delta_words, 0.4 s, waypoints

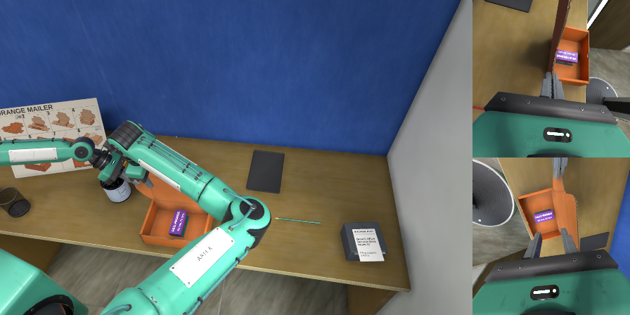R -293 791 611, 5 99 15, 18 -16 97, 41. L -390 914 691, 70 71 -12, -16 -2 -99, 2. Base. Camera 1094, -3 76 65, 100 4 0

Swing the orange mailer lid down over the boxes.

R left 12 up 13 away 95 tipaway 3 ccw 2 tipright 1 open 3 L down 1 tipaway 0 close 2 B500500500
